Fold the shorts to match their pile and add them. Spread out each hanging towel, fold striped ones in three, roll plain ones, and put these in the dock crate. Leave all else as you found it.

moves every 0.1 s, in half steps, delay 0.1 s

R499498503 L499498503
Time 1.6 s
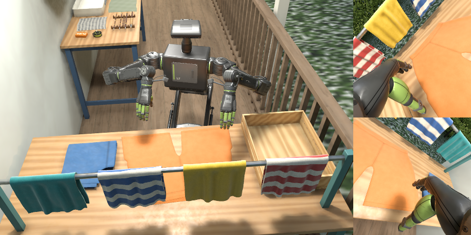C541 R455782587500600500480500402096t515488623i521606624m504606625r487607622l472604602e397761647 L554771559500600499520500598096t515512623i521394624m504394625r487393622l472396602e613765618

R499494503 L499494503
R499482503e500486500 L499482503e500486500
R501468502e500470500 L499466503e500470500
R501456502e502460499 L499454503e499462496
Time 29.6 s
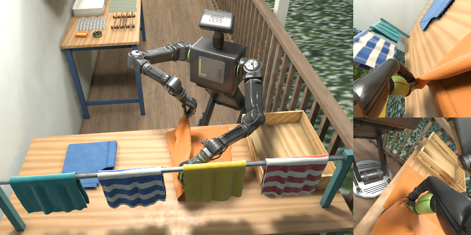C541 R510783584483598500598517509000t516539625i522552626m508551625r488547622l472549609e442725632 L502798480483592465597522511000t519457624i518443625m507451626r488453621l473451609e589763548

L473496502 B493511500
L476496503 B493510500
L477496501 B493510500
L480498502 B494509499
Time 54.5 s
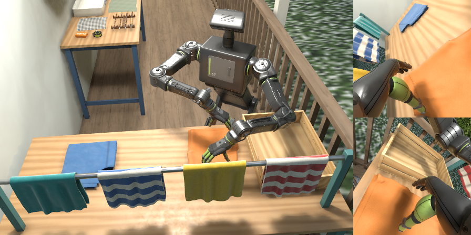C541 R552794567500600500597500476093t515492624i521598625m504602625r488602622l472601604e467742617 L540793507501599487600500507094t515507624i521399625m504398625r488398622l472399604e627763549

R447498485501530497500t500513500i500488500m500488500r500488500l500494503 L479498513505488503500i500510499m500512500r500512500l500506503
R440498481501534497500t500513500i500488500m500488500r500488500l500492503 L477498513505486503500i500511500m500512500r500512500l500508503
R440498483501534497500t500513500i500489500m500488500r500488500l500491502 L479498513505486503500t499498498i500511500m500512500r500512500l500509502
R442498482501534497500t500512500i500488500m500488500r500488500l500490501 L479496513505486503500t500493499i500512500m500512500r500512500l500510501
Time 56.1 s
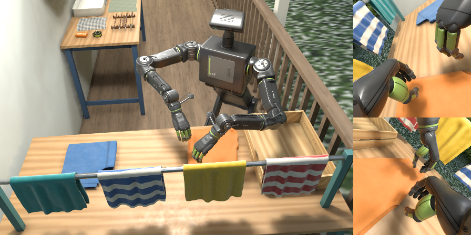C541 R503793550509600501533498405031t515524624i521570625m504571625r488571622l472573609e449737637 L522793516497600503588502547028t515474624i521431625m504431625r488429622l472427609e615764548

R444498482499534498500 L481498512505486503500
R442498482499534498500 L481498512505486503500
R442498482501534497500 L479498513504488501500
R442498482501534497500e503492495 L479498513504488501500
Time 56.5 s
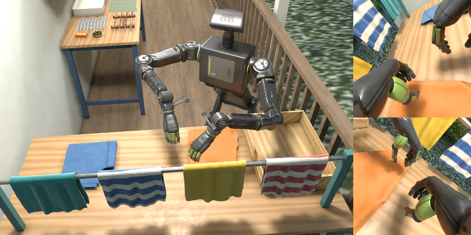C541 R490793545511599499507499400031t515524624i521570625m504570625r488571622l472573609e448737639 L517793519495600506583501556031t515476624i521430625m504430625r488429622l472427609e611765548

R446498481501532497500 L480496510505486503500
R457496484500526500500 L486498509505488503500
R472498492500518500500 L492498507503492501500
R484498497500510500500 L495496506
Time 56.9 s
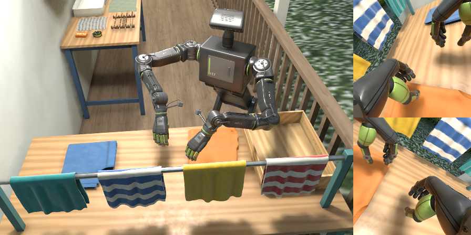C541 R479793541512599498486500401031t515524624i521570625m504570625r488571622l472573609e448735638 L513793521493599509577500564031t515476624i521430625m504430625r488429622l472427609e608766549

hold
L501498502500500500500
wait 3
R503496503 L503498501
hold
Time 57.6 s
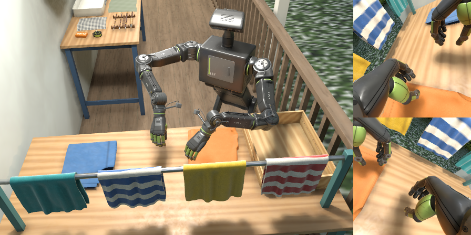C541 R478793541512599498483500401031t515524624i521570625m504570625r488571622l472573609e448735638 L513793521493599509577500564031t515476624i521430625m504430625r488429622l472427609e607765549

R503496501
L503496501
hold
hold
B501498503
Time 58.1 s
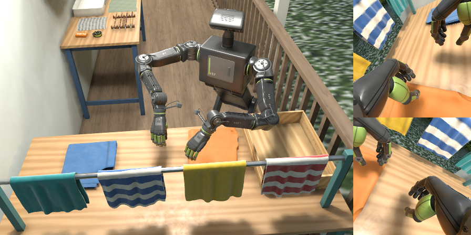C541 R478793541512599498483500401031t515524624i521570625m504570625r488571622l472573609e448735638 L513793521493599509577500564031t515476624i521430625m504430625r488429622l472427609e608765549

B503493513
B507487527
B512480540
B516473551
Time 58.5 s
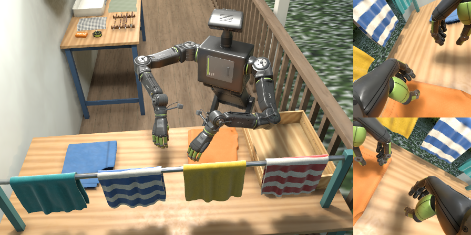C541 R482793535512599498490499401031t515524624i521570625m504570625r488571622l472573609e444735629 L518793517492599509572500570031t515476624i521430625m504430625r488429622l472427609e610765552

B518468561
R497500503 B520466568
B522464573
B523463575
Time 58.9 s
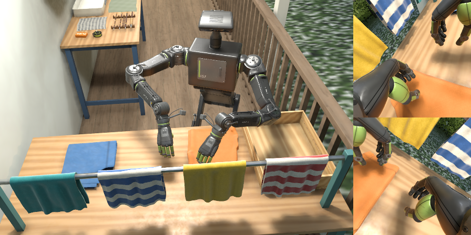C541 R493793517512599501513500401031t515524624i521570625m504570625r488571622l472573609e436735604 L532793508490599507554500584031t515476624i521430625m504430625r488429622l472427609e613765561

B522464573
B521466569
B518469561
B516473553
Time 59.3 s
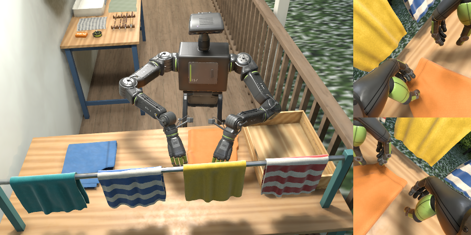C541 R505793503512599504532500405031t515524624i521570625m504570625r488571622l472573609e433735576 L546793502489599505536500593031t515476624i521430625m504430625r488429622l472427609e615765571

B512479541
B508485529
B504493515
hold
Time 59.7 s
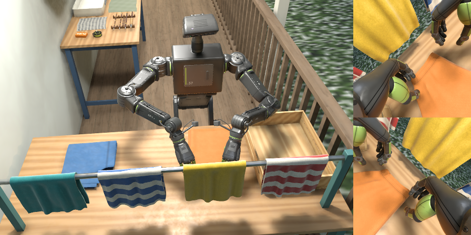C541 R511793499512599505539500408031t515524624i521570625m504570625r488571622l472573609e433735564 L551793501489599504529500596031t515476624i521430625m504430625r488429622l472427609e616765576

hold
hold
hold
L497500499
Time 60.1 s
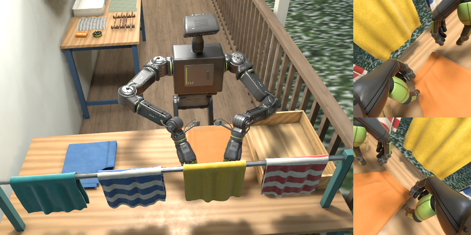C541 R512793499511599504539500408031t515524624i521570625m504570625r488571622l472573609e433735564 L552793501489599504529500596031t515476624i521430625m504430625r488429622l472427609e616765576

R503508495 L498508494
R507516487 L498516488
R510528478 L499528477
R511534469 L497536470
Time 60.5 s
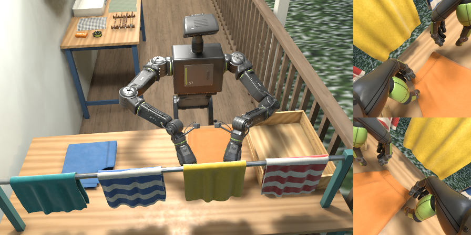C541 R513797496511599505539500408031t515524624i521570625m504570625r488571622l472573609e436738563 L551797498489599504529500596031t515476624i521430625m504430625r488429622l472427609e614767575

R511540467 L496540468
R511540467 L494540468
R511542469 L495542470498498501500
R510542472 L496544472
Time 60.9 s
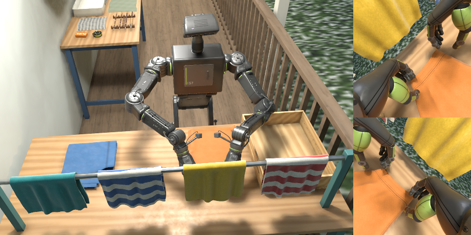C541 R515806488511599505539500408031t515524624i521570625m504570625r488571622l472573609e444744560 L550806490488599504529500596031t515476624i521430625m504430625r488429622l472427609e607769573

R509544474500500500500 L499544475
R507546477 L498542480
R505538484 L498536486
R503526491e524514497 L498528492
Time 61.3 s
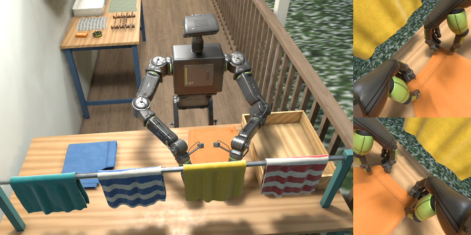C541 R517816483511599506540501408031t515524624i521570625m504570625r488571622l472573609e451751559 L550816485488599504529500596031t515476624i521430625m504430625r488429622l472427609e602771572

R501510497 L499512498
L501502502
hold
hold
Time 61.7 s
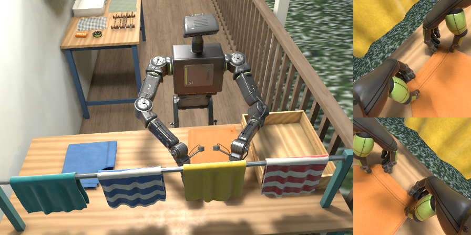C541 R517818482511599505540500408031t515524624i521570625m504570625r488571622l472573609e452751558 L549818485488599503529500596031t515476624i521430625m504430625r488429622l472427609e601772572

R499500503
R501506504 L499506503
R501514504 L499512503
R501512504 L497512503
R501506504 L499508503
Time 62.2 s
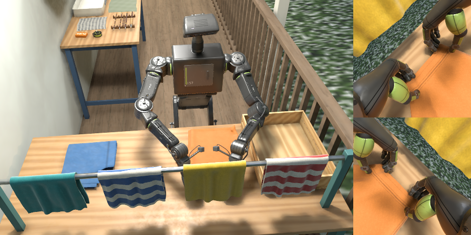C541 R517820483511599505539500408031t515524624i521570625m504570625r488571622l472573609e453752558 L549820485488599503528500596031t515476624i521430625m504430625r488429622l472427609e600773573

R501504504 L499506503
R501506502 L499506504m500499500
R501504502 L499506504
R501504504
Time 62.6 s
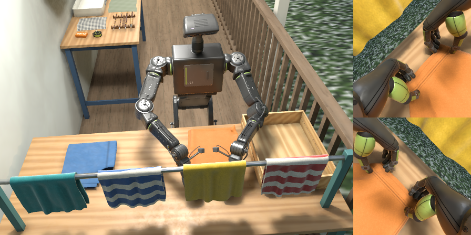C541 R517822483512599505539500408031t515524624i521570625m504570625r488571622l472573609e453753558 L549821485488599503528501596031t515476624i521430625m504430625r488429622l472427609e600773573

R501506504t500499501 Lm500499501
R501506502 L499506504t501500500i501499500m500498501
R501506504
Rt500499500 Lm500498501
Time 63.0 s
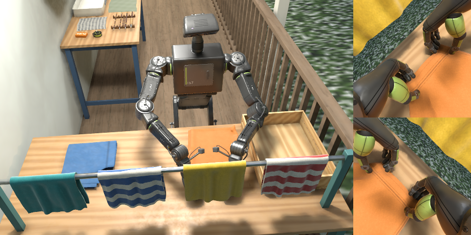C541 R518822482512599505539500408031t515524625i521570625m504570625r488571622l472573609e454753558 L549821485488599503528501596031t515476624i521430625m504430625r488429622l472427609e600773573

hold
L497508503m500498502
Rt500498500 Lt501501500
Li500499501
Lm499498502
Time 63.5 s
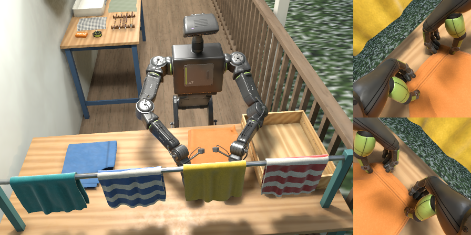C541 R518822483512599505539500408031t515524624i521570625m504570625r488571622l472573609e454754558 L549821484488599502528501596032t515477624i521430626m504431625r488429622l472427609e600773573

L499508504i499499501
Rt500503501i500496500m500495500r500495500l500495500 Lt500496500i499506500m500504501r500505500l500505500
Li500507499m500505500
Rt500504500i500496500m500495500r500495500l500495500 Lt500496500i500507499m500506500r500505500l500505500
R499508503t501506500i500496500m500495500r500495500l500495500 Lt500495500i500507500m500505500r500505500l500505500
Rt501507500i500496500m500495500r500495500l500495500 L502506506i500505500m500505500r500505500l500505500
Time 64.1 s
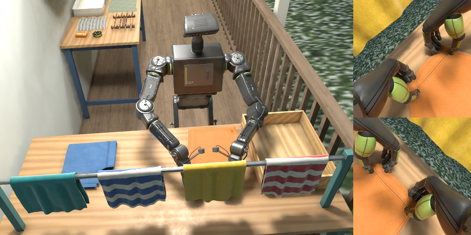C541 R518822483512599505539500408025t514525625i521566625m504565625r488565622l472567609e454754558 L549821484488599502529501596024t515475624i521436625m504436625r488434622l472433609e600773573

Rt500502500i500495500m500495500r500495500l500495500 Lt500495500i500506500m500505500r500505500l500505500
Rt500501499i500495500m500494500r500495500l500495500 L501508504t500494500i500507499m500505500r500505500l500505500
R501506502i500495500m500494500r500495500l500495500 Lt500494500i500507500m500505500r500505500l500505500
Ri500495500m500494500r500495500l501495500 Lt500493499i500507499m500505500r500505500l500505500
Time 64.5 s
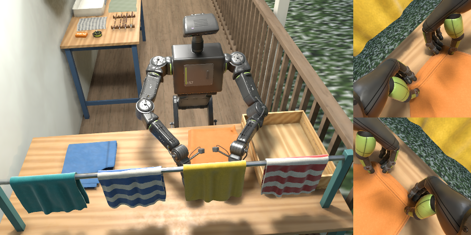C541 R518822483512599505540500408019t515525625i521561626m504559626r488560622l472561609e454754558 L549821484488599503529501596016t515472625i521442626m504440625r488440622l472439609e600773573

Ri500495500m500494500r500494500l501495500 Lt500491499i500507499m500505500r500506500l500505500
Ri500494500m500494499r500494500l500495500 L502510506t500491499i500508499m500506500r500506500l500505500
Ri500494500m500493499r500494499l500495500 Lt500497499m501500500r500506499l500506500
Ri500494499m500493499r500493499l500495500 L502508506i500507498r500507499l501506500
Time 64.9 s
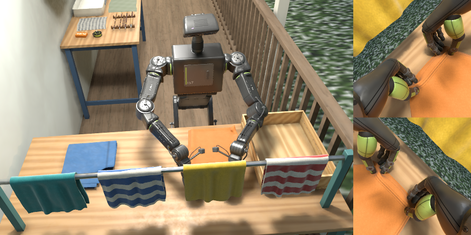C541 R518822483512599505540500408014t515524625i521555626m504553626r487553622l472555609e454754558 L549821484488599503529501596008t515469625i522447626m504445626r487446622l472445609e600773573

R497508503i500493499m500494499l500495500 Lt501481494i499509496m501505498r500506499l501505500
Rt501511498i499495498m500497498 Lt503467487i498515493m500509496
R497508505t502527493i498489496m501493496 L501508504t505458479i497520490m500512495
Rt504540485i498483492m501490494 Li496519490
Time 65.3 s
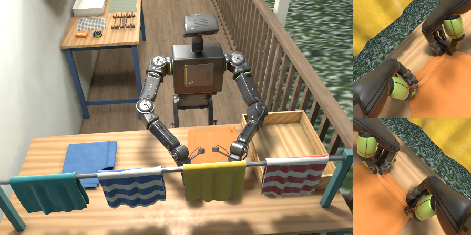C541 R518822482512599505540500408007t515527624i521548625m504550626r487548622l472549609e454754558 L549821485488599503529501596001t516465624i525451625m504446625r487452622l473451609e600773573

Rt504537483i498482491m501488494
Rt504535483i498480490m501488494 Li496521489m501510495
Ri498479489 Lt506462480i497522489
R497508503t504534483i497478489m501489494
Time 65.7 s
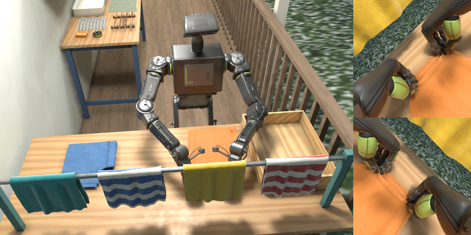C541 R518822483512599505540500408000t516537623i522548625m504547625r487547621l472549609e454754558 L548821485488599503529501596000t515463624i522449626m503447624r487452621l473451609e600773573

Rt504535482
Ri497478488 Lt505462480i496523489
hold
hold
Rt504535482i497477488 Lt505461479m502511495
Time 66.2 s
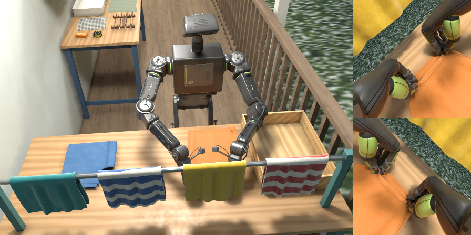C541 R518822483512599505540500408000t516538623i521549625m503546625r487547621l472549609e454754558 L549821485488599503529501596000t515463624i522449626m503447624r487452621l473451609e600773573

hold
hold
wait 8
R495504504 L503504503
R495500506499500503500 L502498506
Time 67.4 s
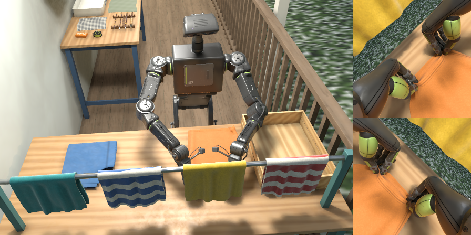C541 R518822483512599505540500408000t516538623i521549625m503546625r487547621l472549609e454754558 L549821485488599503529501596000t515463624i522449626m505447625r487452621l473451609e600773573

R495492506496500501500 L502492506497500499500i496523488
R496482508 L502484508
R496474508496500501500 L502478508497500499500
R496472508496500501500 L502474508496500499500
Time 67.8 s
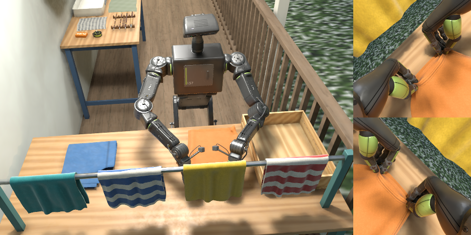C541 R518819483511599502540498408000t516538623i521550625m503546625r487547621l472549609e451751559 L549818485489599502529502596000t515462624i522448626m505447625r487452621l473451609e602773573

R499474509496500499500 L500474508
R498474507496500499500 L500476506498500501500
R497474505496500501500 L502476506496500499500
R500476506496500501500 L502478506
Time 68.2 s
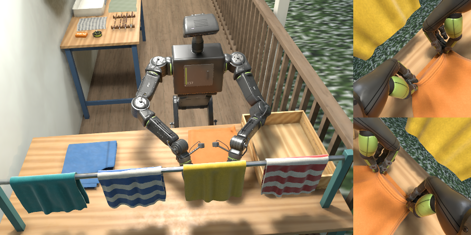C541 R517814484511599500540495408000t516538623i521550625m503546625r487547621l472549609e448749559 L549813486489599499529505596000t515462624i522448626m505447625r487452621l473451609e604772574

R500480506 L502482506
R497486505 L499484504498500501500
R497490503
hold
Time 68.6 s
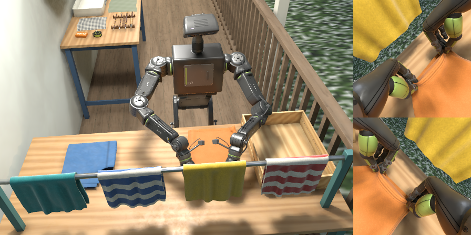C541 R517811485511599498540494408000t516538623i521550625m503546625r487547621l472549609e447747559 L549810487489599497529506596000t515462624i522448626m505447625r487452621l473451609e606772574

hold
Li496525488
R499500503
R500504500 L501504502502500499500
R502510499501500502500 L500510500
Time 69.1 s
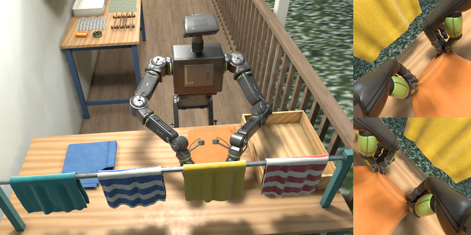C541 R517812485511599498540494408000t516538623i521550625m503546625r487547621l472549609e447748559 L549811487489599498529505596000t515461624i522448626m505447625r487452621l473451609e605772574

R501518497503500503500 L501518496503500497500
R501526496505502503500 L501522496505500496500
R503528495507502502500 L499524496507500496500
R501528496505500503500 L499524496505500496500
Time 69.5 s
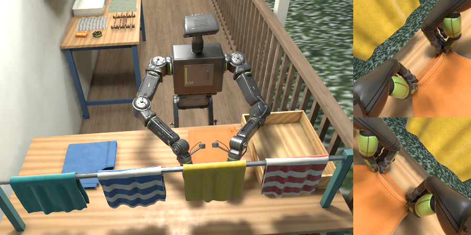C541 R518817483509600502539499408000t516538623i521550625m503546625r487547621l472549609e451751558 L549816486491600502529501596000t515462624i522448626m505447625r487452621l473451609e602772573

R501520497503500503500 L501518496503500497500
R502514499503500501500 L499512498504500499500
L500506500
R501500502
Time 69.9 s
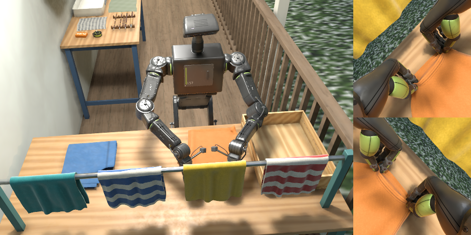C541 R518821483508600504540501408000t516538623i521550625m503545624r487547621l472549609e454753558 L549819485492600504529498596000t515462624i522448626m505447625r487452621l473451609e599772572

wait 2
Rt503530485i497481491m502495496r500503501l499503501 Lt505467484i497520491m500508496r500497501l499497501
R500498500t501509496i500504501m500511501r499513502l497513502 L500498500t502489495i498501498m499493500r499487502l496486502
Rt499483501i500524501m499530503r498529501l498526502 Lt500517501i499479500m499481500r499471501l498473501
R500498500t498473501i499528500m499532502r500530501l500527500 L500498500t501529501i500474500m499477500r500472500l500472500
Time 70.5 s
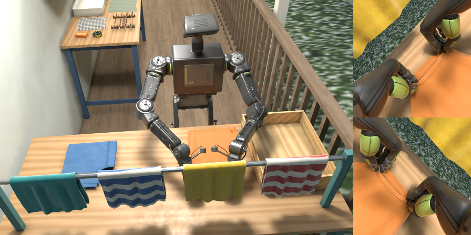C541 R518821482508600504539501408000t516539623i522553626m504551625r487555623l470557611e454753558 L549819485492600505529498596001t514460623i521445626m504443625r487445623l470443611e599772572

R500498500t498468502i499525499m500522500r501519499l502519499 L500498500t501533501i500475499m500482500r501482499
R502498499t499483500i499515498m501512498r502510498 L498496501t500518500i500485499m500486500r501490499l501490498
R500496500501500502500t500495500l502507498 L498496501t500504499i500494499m500493500r501495499l502494498
R501496502 Lr500496499
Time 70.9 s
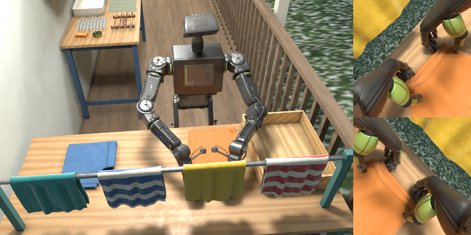C541 R518821482508600504540501408055t515510624i521581625m504580626r488581622l471580611e455753558 L549820484492600505529498596057t515491624i521418626m504420625r487420622l471419610e598772571

R501496502500500500500 L500496500t500498500
R500498500
R500498500
R503496501 L498498501
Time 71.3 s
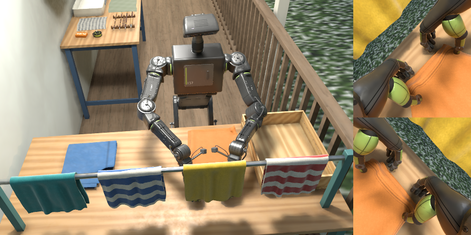C541 R518821481507600505539502408057t515511624i521583625m504582625r488582621l472585609e456753558 L549819484492600505529498596056t515489624i521417625m504418625r487417621l473415609e598772571

R501496502
R500496500 L500498500
hold
R500498500 L500496500
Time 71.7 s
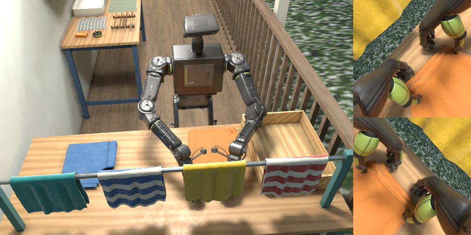C541 R518821481507600505540502408057t515511624i521583625m504583625r488582621l472585609e457753558 L549820483492600505529498596056t515489624i521417625m504418625r487417621l473415609e597772571

R500498500 L500496500
hold
L501498502
hold
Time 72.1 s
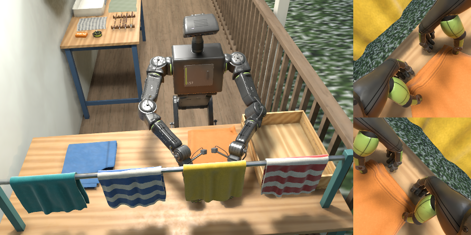C541 R518821480507600505540502408057t515511624i521583625m504582625r488582621l472585609e457753558 L549819483492600505529498596056t515489624i521417625m504418625r487417621l473415609e597771571

hold
R499498503
R501504502 L499504503
R501510504 L499510503
R501510504 L499510504
R499506504 L499506504
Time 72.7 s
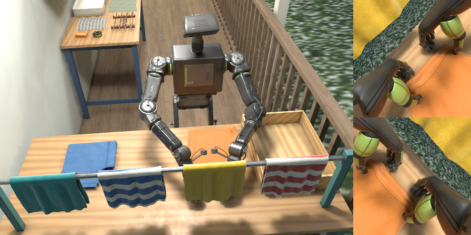C541 R518822480507600505540502408057t515511624i521583625m504583625r488582621l472585609e458754558 L549821483492600505529498596056t515489624i521417625m504418625r487417621l473415609e596772571

R499508504 L499506503
Rt501501500 L499508503
L501508502500500500500
hold
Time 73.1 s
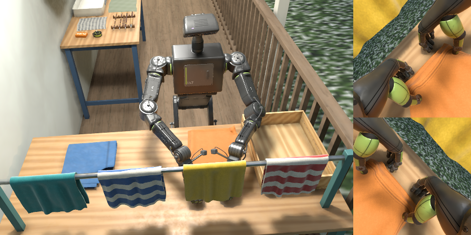C541 R518822480507600505540502408056t515511624i521583625m504583625r488582621l472585609e458755558 L549821483492600504529498596056t515489624i521417625m504418625r487417621l473415609e596772571

R501508504
L499508504m500499500
Lm500498500
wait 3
Lt501500501
Lm501498501
hold
hold
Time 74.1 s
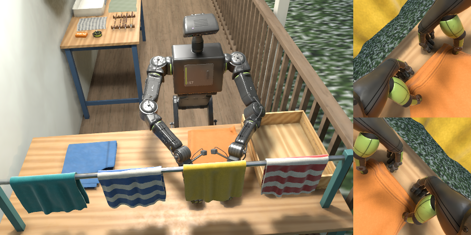C541 R518822480507600505540502408056t515511624i521583625m504583625r488582621l472585609e458755558 L549821483492600504529498596056t515489625i521417625m505417625r487417621l473415609e596772571

Rt501505501i500495501m500495500r500495500l500494500 Lt501496500i500505500m500504501r500505500l500506500
R499508504t501505500 L502510506m500505500
R498508507t500505500i500495500m500495500r500495500l500494500 L502508508i500505500r500505500l500506500
R497508509i500495500m500495500r500495500l500494500 L503508510500500500500i500505500m499506500r500505500l500506500
R499508509t500504500i500494500m500495500r500495500l500494500 L501508510t500496500i500505500m499505500r500505500l500506500
